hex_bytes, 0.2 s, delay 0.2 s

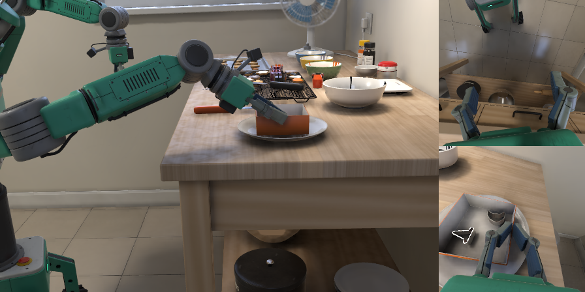R 120 265 966, 83 56 -2, -3 0 -100, 3. L -329 298 1516, 0 100 0, -32 0 95, 116. Base. Camera 829, -1 32 95, 100 4 0

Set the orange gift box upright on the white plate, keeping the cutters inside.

800800800800800800DED800800800800800800000800800800
